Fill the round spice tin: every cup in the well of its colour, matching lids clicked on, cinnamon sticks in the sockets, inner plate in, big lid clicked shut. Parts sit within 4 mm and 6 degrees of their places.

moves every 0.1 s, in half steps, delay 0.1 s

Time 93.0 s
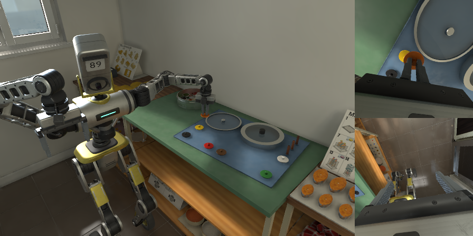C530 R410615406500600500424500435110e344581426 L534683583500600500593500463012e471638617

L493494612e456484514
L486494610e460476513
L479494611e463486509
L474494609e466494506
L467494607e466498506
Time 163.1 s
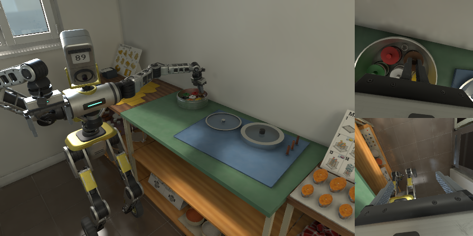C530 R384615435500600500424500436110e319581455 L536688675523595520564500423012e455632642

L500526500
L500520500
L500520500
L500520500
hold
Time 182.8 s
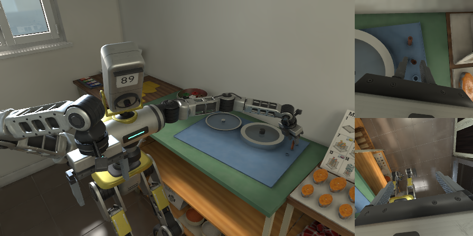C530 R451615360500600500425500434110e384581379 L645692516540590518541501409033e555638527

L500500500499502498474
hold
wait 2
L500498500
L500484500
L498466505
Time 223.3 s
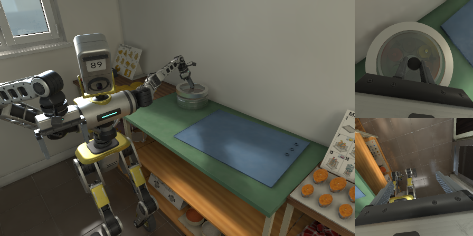C530 R410615403500600500423500437110e344581425 L520674671545589495487500401031e454642618

L504500498499500492500
L502500499500500494500
hold
L500498500499500498500
L502498499499500498500
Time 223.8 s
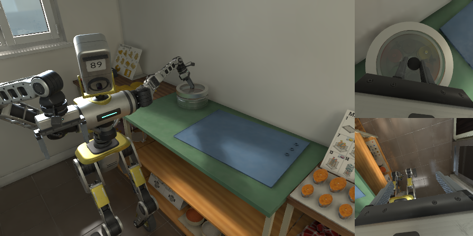C530 R410615403500600500423500437110e344581425 L520674671550587494488500401031e452645618

Le506510498
hold
hold
L500512500
L500524500
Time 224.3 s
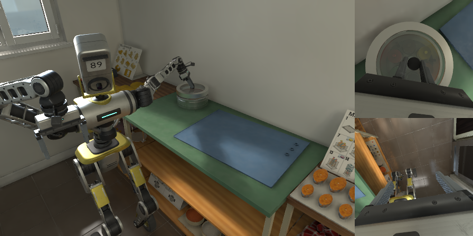C530 R410615403500600500423500437110e344581425 L520674671550586494488500401031e452646618

L500528500
L499524498
L499522498
L498522501
L500520500
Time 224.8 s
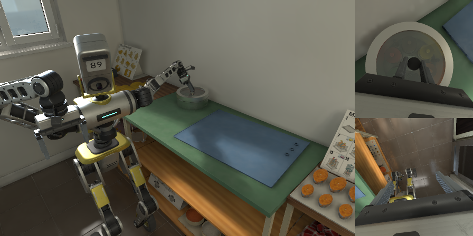C530 R410615403500600500423500437110e344581425 L520682671550586494488500401031e452650617

L498522501
L498522501
hold
hold
L498510501
L498502501499500503515
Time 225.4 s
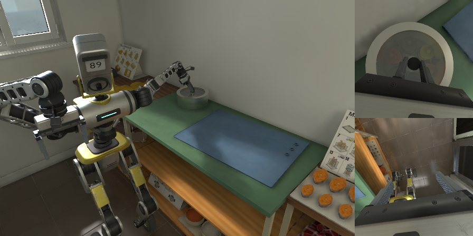C530 R409615403500600500423500437110e344581425 L520682671552585494487501401031e452650617

hold
L499500498
hold
L500496500501500502510
L501484502
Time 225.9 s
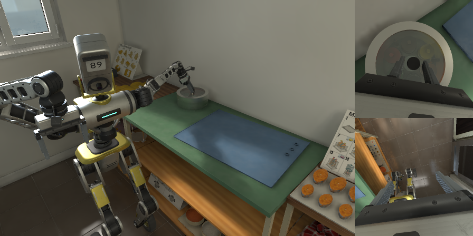C530 R410615403500600500423500437110e344581425 L520682671551586494487500401056e452650617

L500464500500500500521
L496434495
L490412491500500500503
L480414484
L475428478
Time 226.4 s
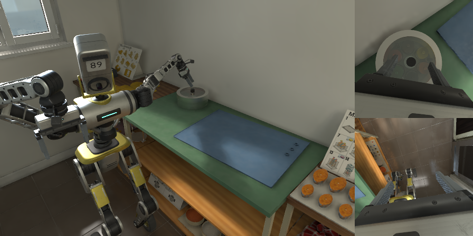C530 R410615403500600500423500437110e344581425 L519666670550586494487500401080e451643618

L479452481
L486472487
L493488494
hold
hold
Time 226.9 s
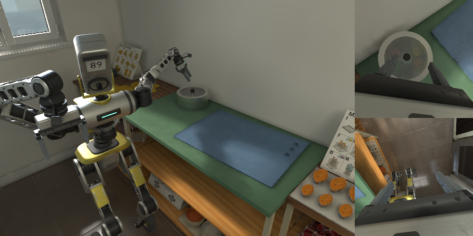C530 R410615403500600500423500437110e344581425 L514657666550586494488500401080e445639618

hold
hold
hold
hold
hold
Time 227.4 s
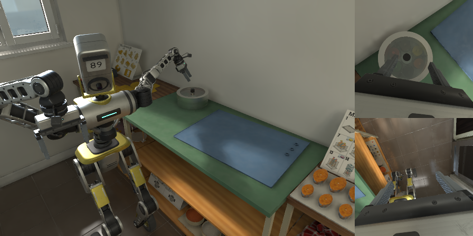C530 R410615403500600500423500437110e344581425 L515657666550586494487500401080e446639618

hold
hold
hold
hold
hold
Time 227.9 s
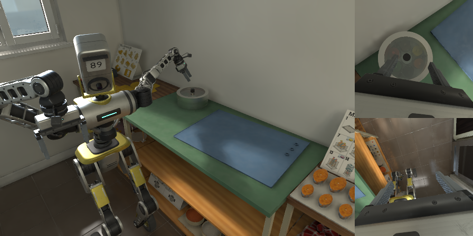C530 R410615403500600500423500437110e344581425 L515657666550586494487500401080e446639618

done
